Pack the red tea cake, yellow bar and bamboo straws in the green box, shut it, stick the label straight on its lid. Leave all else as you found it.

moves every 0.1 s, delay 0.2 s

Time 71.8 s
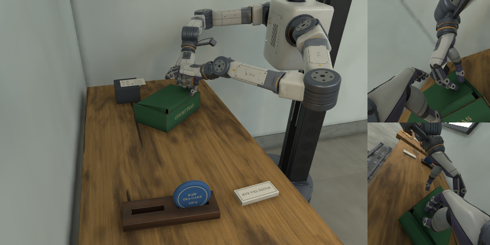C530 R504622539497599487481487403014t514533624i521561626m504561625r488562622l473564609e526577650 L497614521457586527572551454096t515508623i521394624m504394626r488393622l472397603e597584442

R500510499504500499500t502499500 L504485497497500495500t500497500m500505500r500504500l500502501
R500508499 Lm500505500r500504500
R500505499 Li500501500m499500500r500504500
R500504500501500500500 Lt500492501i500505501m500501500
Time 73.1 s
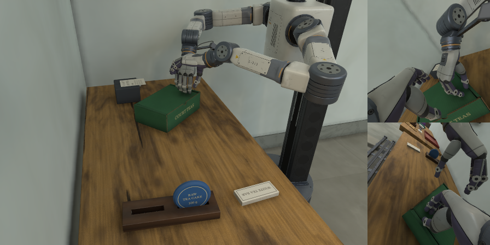C530 R505627539499600497481497402014t516532624i521561626m504561625r488562622l473564609e525576644 L501605519463590522577543452078t515500625i521407626m504407625r487406622l473407608e598579441

R499447528497516502500t499501499 L483474520502478518500t500489500i500510500m500512500r500512500l500512500
R498447532497518502500 L479479525503477519500t500490500i500511500m500512500r500512500l500511500
R497448533497519502500e510468533 L474492532503477519500t500491500i500511500m500505500r500511500l500505500e445553543
R497448533497519501500e512468531 L471504540503477518500t500492500i500507500m500506500r500506500l500503500e442559558
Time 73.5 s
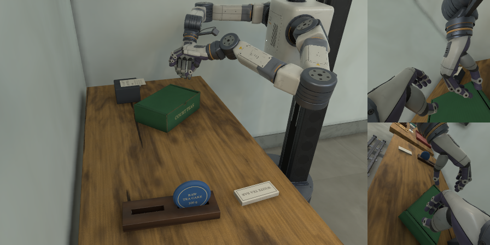C530 R505610545497600494469494405015t515532625i521561626m504561625r488562622l473564609e526566652 L496596523444581514576558471048t515485625i521421626m504423626r487421622l473424609e591586444

R498448534497519502500e514469529 L471519546502480515500t500497500i500505500r500504500l500501500e448558567
R499448534497519502500e515471527 L472529549502484512500m500501500e460552569
R499449533497519502500e516473524 L474537547501488509500t500496499i500504499m500502499e473542564
R499449531497519501500e516474521 L476539546501490508500t500498500i500500499m500501500e481534560
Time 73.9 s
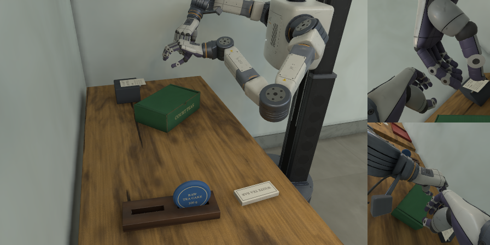C530 R504589558493599491446488417014t515532624i521561626m504561625r488562622l473564609e530554665 L484595537424565497566575496029t515476625i521431626m504431626r487431622l473430609e570607464

R499457527498516501500e514478516 L477540544500492506500e486527556
R499467521498512501500e512483512 L478541543500493506500e489522554
R499481513499507501500 L477541542500493505500e490518554
R500492505 L478541541501493505500e491513555
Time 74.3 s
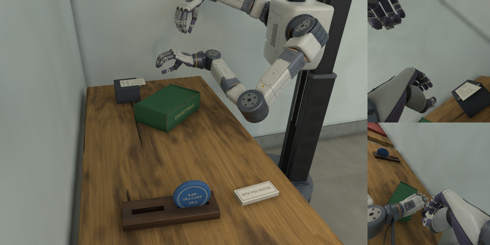C530 R503569570488599489427484434014t515532624i521561626m504561625r488562622l473564609e537544673 L474610554419557487557582506026t515474624i521433625m504432625r487432622l473430609e562622488

L481534535501494504500
L485527528501496504500
L491516516
L497507507500499501500
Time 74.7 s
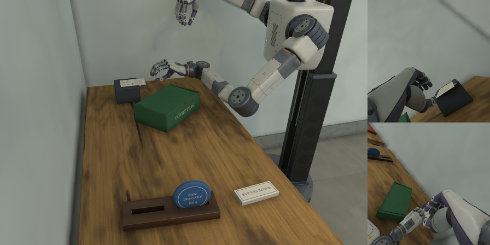C530 R503564574486598489423482439014t515532624i521561626m504561625r488562622l473564609e539541675 L465625570417552480550586512027t515474625i521432625m504433626r487432622l473430609e558627509

hold
hold
hold
L489501497
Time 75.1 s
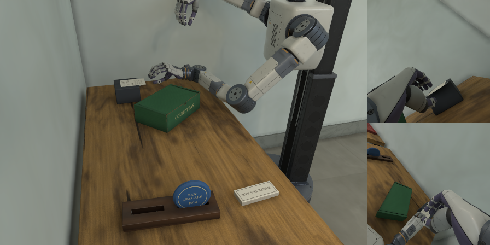C530 R503564574486598489423482438014t515532624i521561626m504561625r488562622l473564609e538541675 L463629575416550478548587513027t515474625i521432625m504433626r487432622l473430609e557628516

L477503494
L470504492
L471504493t500495500i500503501m500505500r500506500l500505500
L482502496
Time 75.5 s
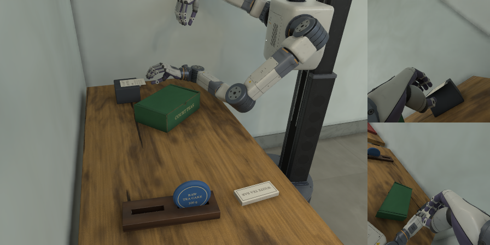C530 R503564574486598489423482438014t515532624i521561626m504561625r488562622l473564609e538541675 L459629574416550478548587513027t515474625i521432625m504433626r487432622l473430609e556627517

L493501499t500495500i500504500m500506500r500506500l500505500
R500500500 L500500500t500495500i500507500m500506500r500506500l500505500
Lt500495500m500506500r500506500l500505500
Lt500495500i500506500m500506500r500506500l500505500
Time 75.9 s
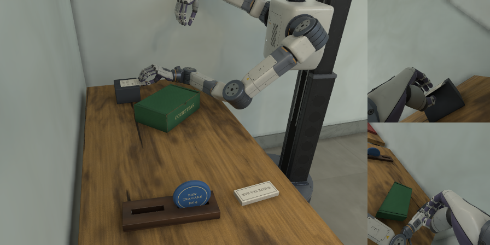C530 R503564574486598489423482438014t515532624i521561626m504561625r488562622l473564609e538541675 L451631572416550478548587513018t515470625i521435626m504437626r487438622l472435609e554624519

Lt500495500i500507500m500506500r500506499l500505500
Lt500495500i500507500m500506500r500506500l500505500
Lt500495500i500507500r500504500l500505500
Lt500494499m500501499l500505500
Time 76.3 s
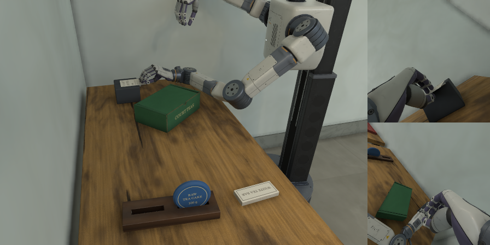C530 R503564574486598489423482438014t515532624i521561626m504561625r488562622l473564609e538541675 L451631572416550478548587513005t515464625i521443626m504445626r487445622l472441609e554624518

L499501500500500499500i500504498m500503498r500505499l500507500
Lt501489496i499506497m500505497r501502499
Lt502484494i499509496m500506497r501503499
Lr501504498
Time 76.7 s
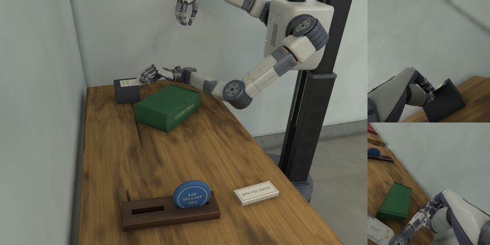C530 R503564574486598489423482438014t515532624i521561626m504561625r488562622l473564609e538541675 L451630572416550478548587513002t515463625i521446627m504446626r487448622l472447609e554624518

L500500500i499509497r500504498
L501492500t501488495m501506497e497496496
L503482501
L508468502t501488495i499509496
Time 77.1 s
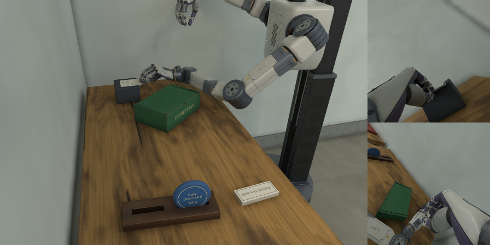C530 R503564574486598489423482438014t515532624i521561626m504561625r488562622l473564609e538541675 L451630572416550478548587513000t515460624i521447626m504446626r487449622l472451609e554624518

L512458503m500505498r501501500
L514451500500501500500e494491488
R499502499 L514452493500505499500e494490478
R496514493501500498500 L517460474499514497500e503489446
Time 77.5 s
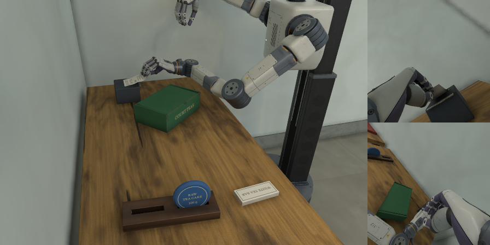C530 R503564574486598489423482438014t515532624i521561626m504561625r488562622l473564609e538541675 L454619572416550478549586513000t515459623i521448625m504448625r488452620l472451609e552622516

R493529485503499497500 L519469453497523494500e516484414
R489545475504499496500 L522477439497530493500e529472395
R486555470505498495500 L524482436497532494500e541461395
R485562468505498494500 L528489436498532497500e556457402
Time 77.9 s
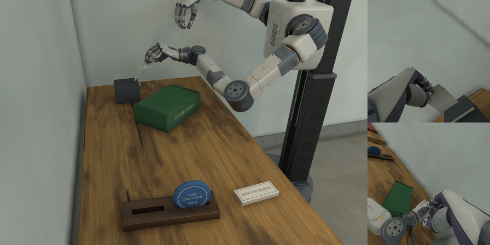C530 R502570572488599490423485438014t515532624i521561626m504561625r488562622l473564609e536543673 L460603564416554491554584502000t515459623i521448625m504448625r488451621l472451609e553617497

R485561470505498494500 L532497439499530499500e565459419
R487556472505498495500 L534506445500526502500e567474441
R488549475504498496500 L533512453501521505500e563494464
R489544477503499496500 L531516462501518506500
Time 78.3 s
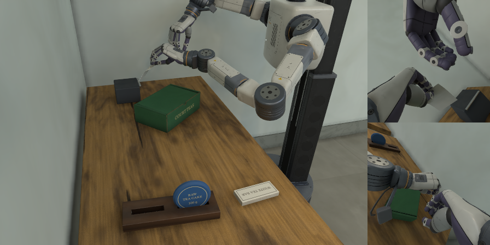C530 R496593560497600497424495435014t515532624i521561626m504561625r488562622l473564609e529551660 L471598541422558523553581476000t515459623i521448625m504448625r488451621l472451609e573602459

R490540480503499496500 L527518468501515505500
R493531485502499497500 L520516476501510504500
R496516492 L510510487
L503503496
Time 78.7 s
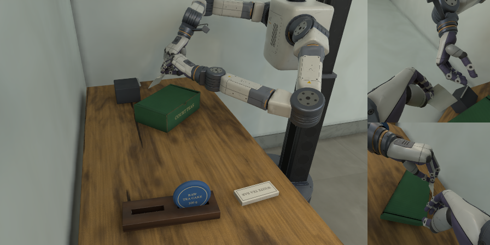C530 R492611550503600502426504433014t515532624i521561626m504561625r488562622l473564609e525560648 L484603526427552544539585465000t515459623i521448625m504448625r488451621l472451609e596604450

hold
L500500501500500500500
R500500500
hold
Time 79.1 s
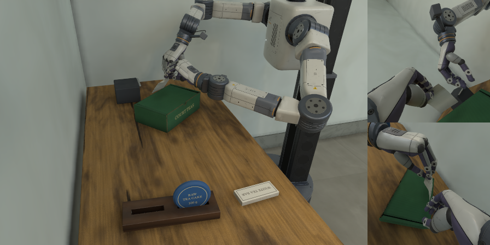C530 R491615548504600503426505433014t515532624i521561626m504561625r488562622l473564609e525563645 L487605522427550547536586464000t515459623i521448625m504448625r488451621l472451609e601609451

L500504500501499500500t501490497i500509497
L501512499503496498500
L504521498504495497500
L506525496503496498500
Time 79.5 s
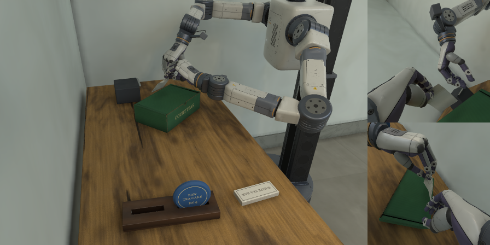C530 R491615548504600503426505433014t515532624i521561626m504561625r488562622l473564609e525563645 L487605522427550547536586464000t515459623i521448625m504448625r488451621l472451609e601610451

R497501495 L508526494
R491504486 L509526493
R484507475 L510525493
R480510467 L509524494
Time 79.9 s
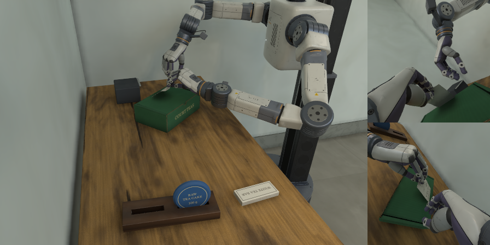C530 R491615548504600503426505433014t515532624i521561626m504561625r488562622l473564609e525563645 L489614521426550545540586470000t515459624i522448626m504448625r488451621l472451609e606617455

R479512466 L507519495
R481516470e501508461 L504510497
R485519479
R491522488
